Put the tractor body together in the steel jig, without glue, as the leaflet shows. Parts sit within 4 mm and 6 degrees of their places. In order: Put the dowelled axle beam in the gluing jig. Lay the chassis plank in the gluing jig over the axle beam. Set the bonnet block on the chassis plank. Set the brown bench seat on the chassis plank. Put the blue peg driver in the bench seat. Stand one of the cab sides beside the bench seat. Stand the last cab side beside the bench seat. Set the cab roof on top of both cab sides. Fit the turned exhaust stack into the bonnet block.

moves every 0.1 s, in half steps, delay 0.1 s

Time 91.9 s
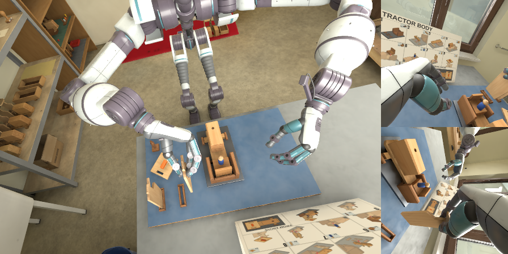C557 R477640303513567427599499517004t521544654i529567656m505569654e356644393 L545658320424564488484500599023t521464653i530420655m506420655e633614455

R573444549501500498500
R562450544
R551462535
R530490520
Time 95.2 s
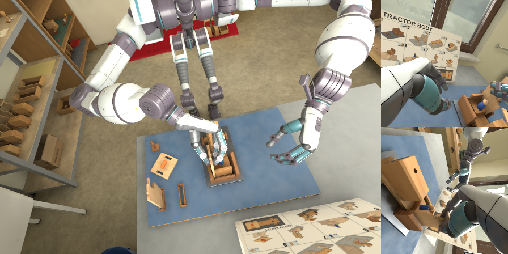C557 R494654315513569429599497516004t521544654i529567656m505569654e364650389 L545658320424564488484500599023t521464653i530420655m506420655e633614455

R500508500
R500504500501500498500
hold
hold
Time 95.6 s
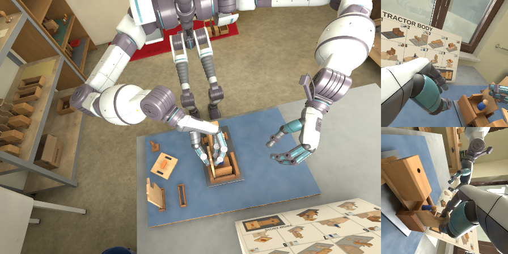C557 R495656315514569429599497516004t521544654i529567656m505569654e364651389 L545658320424564488484500599023t521464653i530420655m506420655e634614455

Rt501508498i500493498m501498500
Rt500503499i500498499m500499500
Rt500499500i500501500m500501500
hold
Rt500499500i500501500
Ri500501500m500501500
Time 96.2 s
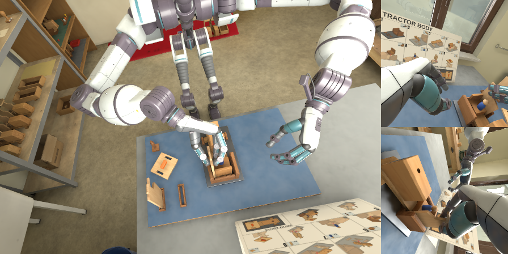C557 R494656315514570429599496516007t520542654i529569656m505570654e363651389 L545658320424564488484500599023t521464653i530420655m506420655e633614455

Rt500497500i500503500m500503500
Rt501494500i500508499m500507500
Rt501494500i500511500m500508500
Rt501497499i500508499
hold
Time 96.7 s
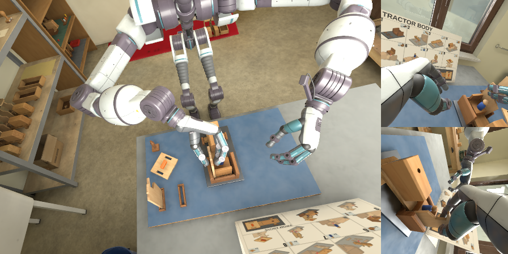C557 R494656315514570430599496516018t521537654i529576655m505576654e363651389 L545658320424564488484500599023t521464653i530420655m506420655e633614455

Ri500500499
hold
hold
hold
R500468500t500495500i500504500m500505500
